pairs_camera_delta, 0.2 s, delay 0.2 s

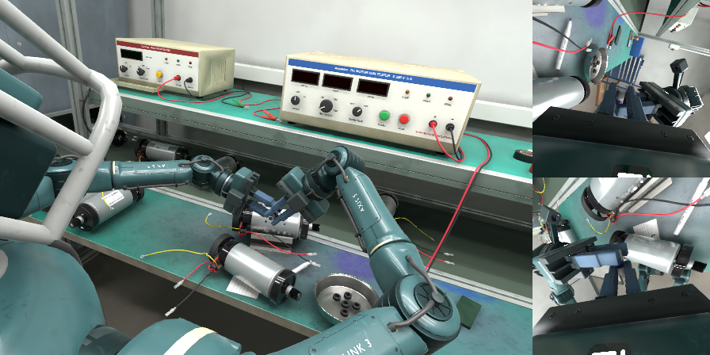R 16 89 752, -65 54 53, 65 76 3, 13. L 22 81 778, 86 47 -18, 34 -80 -49, 19. Camera 579, 10 -90 -42

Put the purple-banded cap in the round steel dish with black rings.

R: position x=+0 y=+0 z=+0 rotation rx=+0.0 ry=+0.1 rz=+0.0 grip=-13 | L: position x=-4 y=-2 z=+1 rotation rx=-0.1 ry=+0.0 rz=+0.0 grip=+9
